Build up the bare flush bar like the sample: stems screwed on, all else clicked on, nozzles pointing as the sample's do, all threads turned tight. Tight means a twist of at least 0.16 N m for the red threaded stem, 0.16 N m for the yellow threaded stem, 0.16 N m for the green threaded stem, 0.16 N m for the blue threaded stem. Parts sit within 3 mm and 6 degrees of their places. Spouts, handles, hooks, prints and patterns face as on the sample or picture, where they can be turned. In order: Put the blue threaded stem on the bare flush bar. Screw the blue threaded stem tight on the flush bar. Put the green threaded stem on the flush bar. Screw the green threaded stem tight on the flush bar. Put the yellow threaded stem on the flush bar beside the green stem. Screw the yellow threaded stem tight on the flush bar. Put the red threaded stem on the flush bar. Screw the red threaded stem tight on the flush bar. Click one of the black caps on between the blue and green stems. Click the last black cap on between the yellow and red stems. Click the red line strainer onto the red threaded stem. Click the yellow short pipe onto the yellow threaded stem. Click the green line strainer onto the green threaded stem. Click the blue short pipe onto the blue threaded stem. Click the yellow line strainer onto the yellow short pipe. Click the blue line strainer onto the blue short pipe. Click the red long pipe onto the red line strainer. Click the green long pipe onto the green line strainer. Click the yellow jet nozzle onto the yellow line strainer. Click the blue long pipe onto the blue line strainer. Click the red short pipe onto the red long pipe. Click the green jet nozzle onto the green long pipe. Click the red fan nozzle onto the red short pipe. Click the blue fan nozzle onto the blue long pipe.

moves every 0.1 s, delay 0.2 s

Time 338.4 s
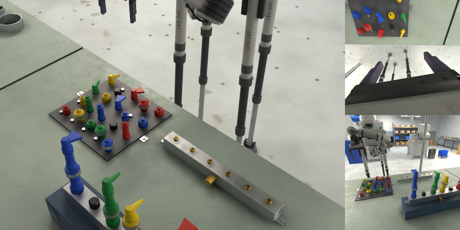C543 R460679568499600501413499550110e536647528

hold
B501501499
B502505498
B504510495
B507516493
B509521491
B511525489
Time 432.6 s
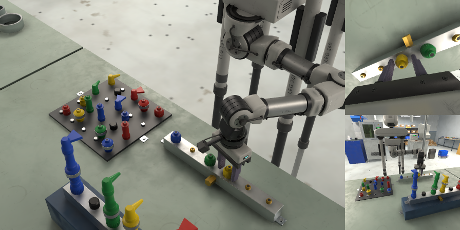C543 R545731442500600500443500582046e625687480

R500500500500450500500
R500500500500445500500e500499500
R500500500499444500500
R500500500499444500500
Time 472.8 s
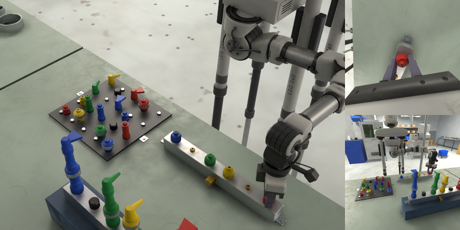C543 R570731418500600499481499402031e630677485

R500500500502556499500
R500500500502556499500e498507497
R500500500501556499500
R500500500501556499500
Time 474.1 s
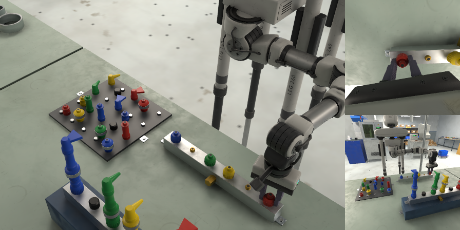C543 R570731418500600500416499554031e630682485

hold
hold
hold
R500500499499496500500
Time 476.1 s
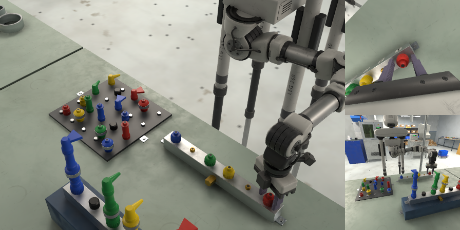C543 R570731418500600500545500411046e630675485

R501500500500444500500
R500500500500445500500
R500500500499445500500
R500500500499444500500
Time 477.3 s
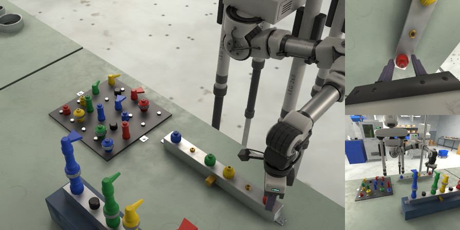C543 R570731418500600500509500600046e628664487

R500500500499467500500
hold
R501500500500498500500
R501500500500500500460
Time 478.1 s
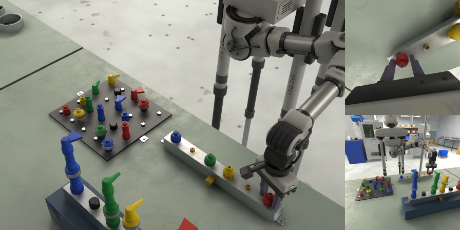C543 R570731419500600500450500587039e626659488

hold
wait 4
R499500501501524500500
R499500501501547500500
R499500501501556500500
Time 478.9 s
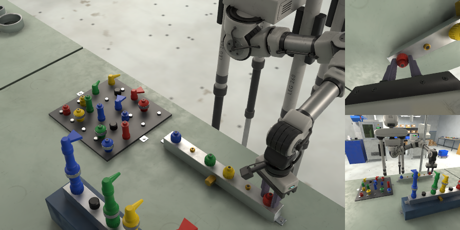C543 R570731418500600499450500587031e626659488

R499500501502556500500e504515498
R499500501502557500500
R499500501502557500500
R499500502502557500500
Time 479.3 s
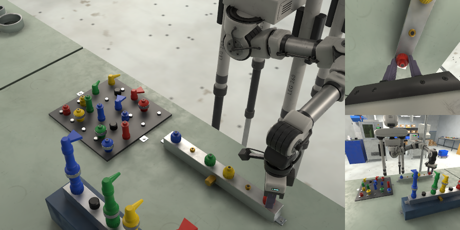C543 R570731418500600499532501595031e628664487

R499500502502557499500
R499500502502557499500
R499500502502557499500
R500500502502557499500
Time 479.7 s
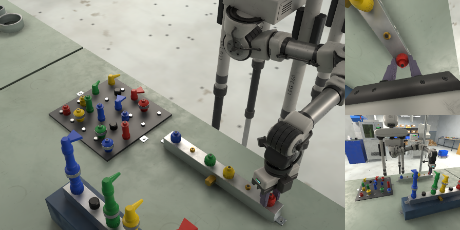C543 R570731418499600499592501540031e629669487

R500500502502557499500
R500501502501557499500
R500501502501557499500e500511497
R500501502501557499500
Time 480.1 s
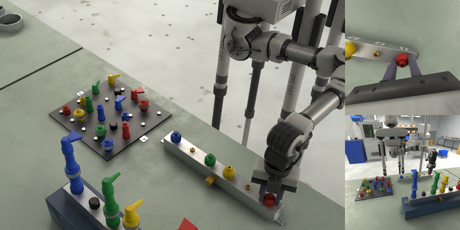C543 R570731418499600499595501469030e629672486

R500501502501557499500
R500501501501556499500
R500501501501556499500
R500500501501557499500
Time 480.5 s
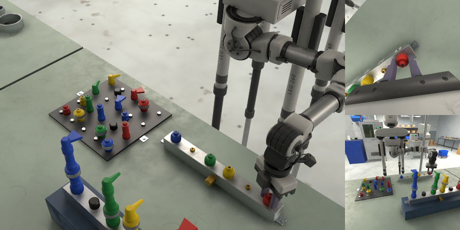C543 R570731418499600500532500405030e630676485

R500500501501553499500
R500500501501535500500
hold
hold
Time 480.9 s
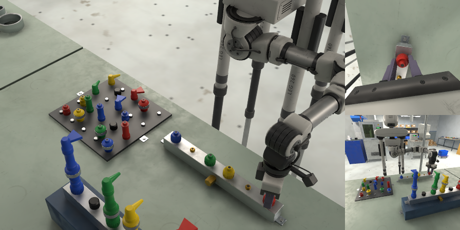C543 R570731418500600499464500407032e630678485

hold
R500500500500501500516
hold
hold
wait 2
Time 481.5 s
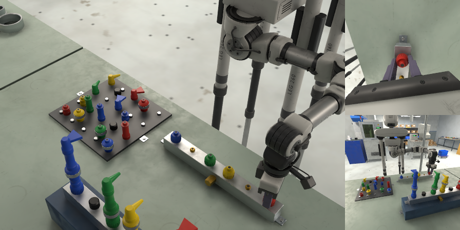C543 R570731418500600500453500412032e630678485

hold
R500495500
R500486501500501500500
R496479505500504500500
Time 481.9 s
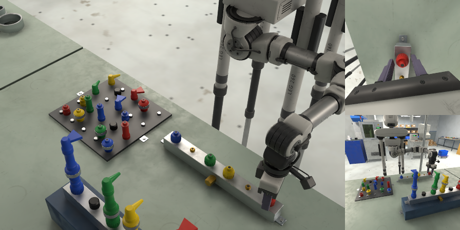C543 R570731418500600500452500412046e630678485

R489476512500509500500
R479479522501513500495
R471484532501515500500
R466490537500517500500
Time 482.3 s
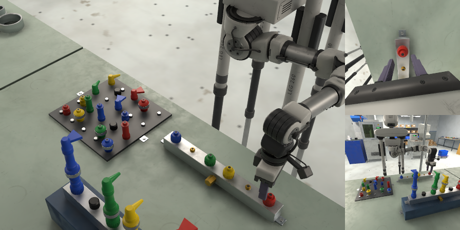C543 R567722422500600500444499417046e630674486

R465494539500517500500
R464497540501517500500
R465499539501517500500
R465500539500517500500
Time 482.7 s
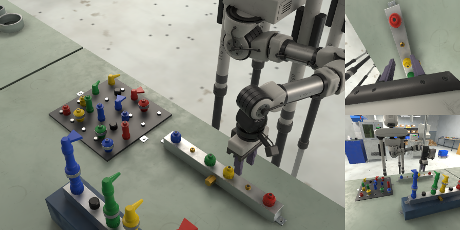C543 R554719436500600499428500431041e628671485

R464501539500517501500
R464502539501517501500
R464502540501518500500
R465502540501518500500
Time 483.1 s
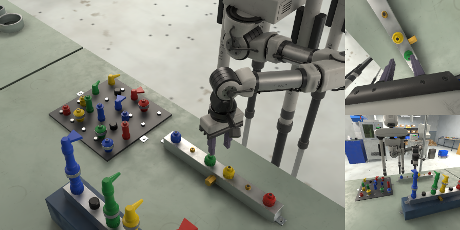C543 R537719455500600499411500454041e623670480

R465502539500517500500
R464502539500517500500
R464502539501517500500
R465502539501517501500
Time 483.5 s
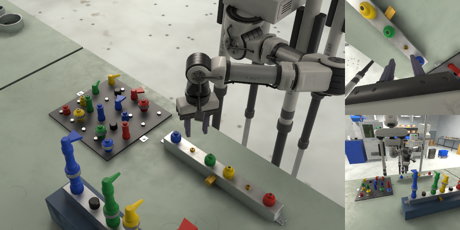C543 R521719472501600499402500479041e612669472

R465502539500517501500
R464502539500517500500
R464502539501517500500
R464502539501517500500
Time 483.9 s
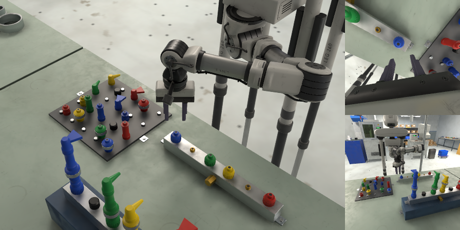C543 R506720489500600499400500505041e594667464

R465502539500517500500
R465502540500517501500
R464502540500517501500
R464503539500518500500
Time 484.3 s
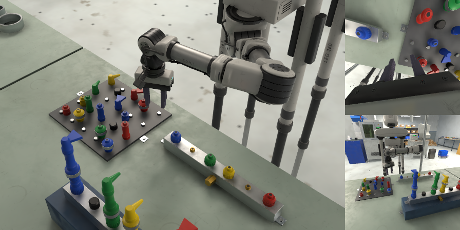C543 R490721506501600500405501530041e570665459

R465503539500518500500
R465504539501517501500
R465506539501517501500
R465509538500517500500
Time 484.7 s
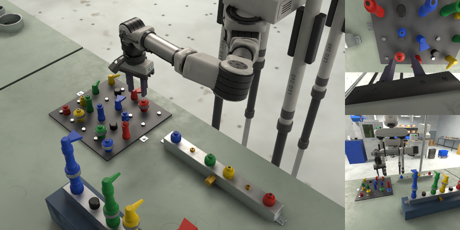C543 R477722521501600499414501551041e544664462

R466511537500517500500
R473513531500514500500
R482515520500510501500
R491513510500507501500
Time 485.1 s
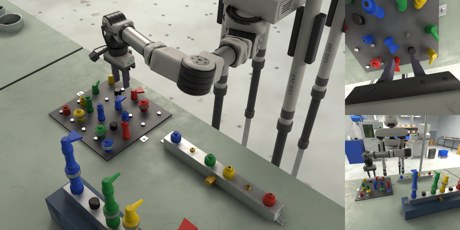C543 R462726537501600500430501571041e521667470

hold
hold
R500500499
hold
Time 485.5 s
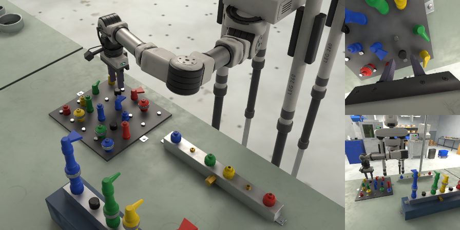C543 R457731543500600499438501579041e514669474

R500500500
R500501500
R500507500
R499514501
R499518501
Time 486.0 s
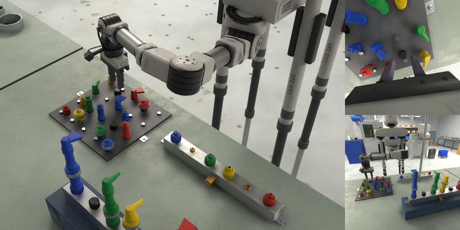C543 R457731543500600500438500579041e514669474

R500519500
R500515500
R500510500
hold
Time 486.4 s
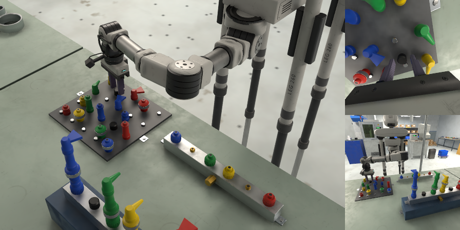C543 R456739543500600500438500579041e513673474

hold
R500500500500500500460
hold
hold
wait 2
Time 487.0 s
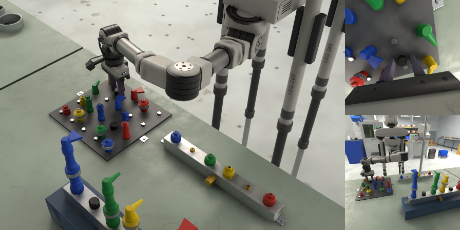C543 R456740543500600500438500579041e513674473

hold
R500498499
R500490499
R501479499
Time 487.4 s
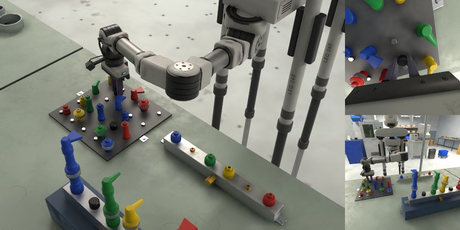C543 R456740543500600500438500579024e513674473

R505469495
R510464488500501500500
R517466479
R523471471500501499500
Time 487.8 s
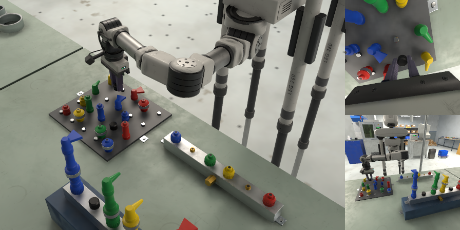C543 R457732542500600499438500578024e515670473

R529478465501502499500
R533483461
R534487458500501500500
R534491457499501499500
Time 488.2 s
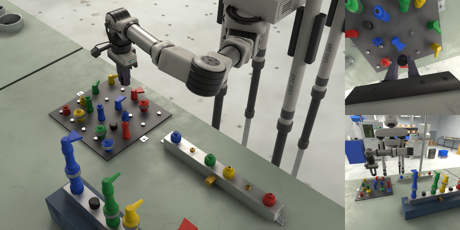C543 R467720530500600500440500580024e530665466

R535494458500501499500
R536496458500502499500
R535496457
R535496457500501500500e558503502
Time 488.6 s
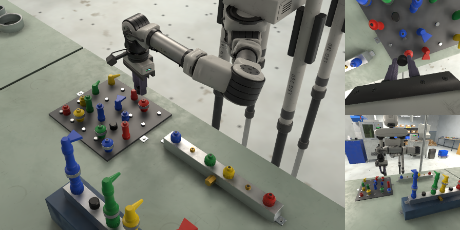C543 R482715512500600500441500581024e554667459

R535497457500501499500e559496507
R536497457500502499500e555500510
R535497457e553499513
R535498457500501500500e550493518
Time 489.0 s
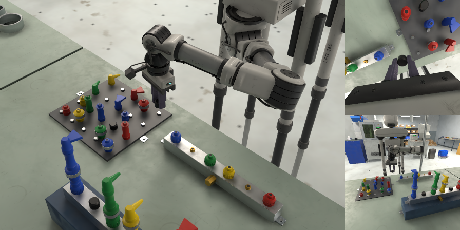C543 R495714496499600500443499582024e579669459

R535499458499501500500
R533501460499501500500
R525503468
R517505478500501499500
